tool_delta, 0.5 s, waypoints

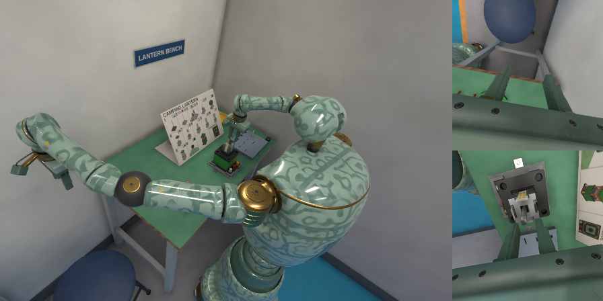R 189 741 902, 0 100 1, -82 0 57, 26. L -398 668 467, 0 100 0, -82 0 58, 54. Base. Camera 923, 14 67 73, 98 -20 0

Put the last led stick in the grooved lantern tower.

R396500483500500563504 L500500500 B500500500
